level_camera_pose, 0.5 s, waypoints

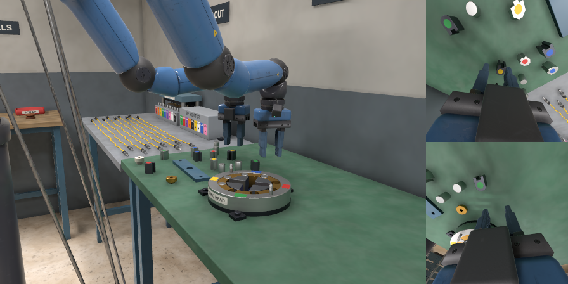R 165 254 972, 0 100 -1, 99 0 16, 36. L 70 261 1135, 0 100 -1, -88 1 47, 36. Base. Camera 1188, 0 23 97, 100 0 0
R541564493500600499599500516036 L517565534500600499412501547036 B500500500

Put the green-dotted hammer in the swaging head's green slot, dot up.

R532566507500600500599500516036 L516566538500600500416500554036
